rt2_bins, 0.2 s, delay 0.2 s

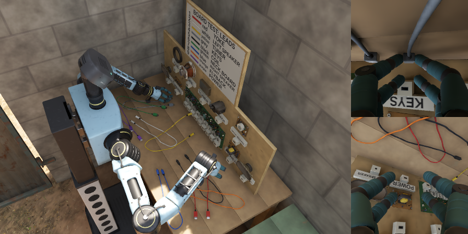R 418 -359 199, 41 24 -88, -50 86 0, 40, tips 18 -28 131, 19 28 131, -19 28 131, -19 -28 131. L 528 306 28, 82 -15 -56, 18 98 0, 14, tips 18 14 132, 19 -16 132, -19 -15 131, -19 15 131. Base. Camera -48 -882 1318, 31 59 -75, 88 -47 0

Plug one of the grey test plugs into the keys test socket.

0 128 128 128 128 128 128 163 128 128 128 128 128 128 128 128 128 128 128 128 128 128 128 128 128 128 228 128 128 128 128 128 128 128 130 128 128 126 128 128 128 128
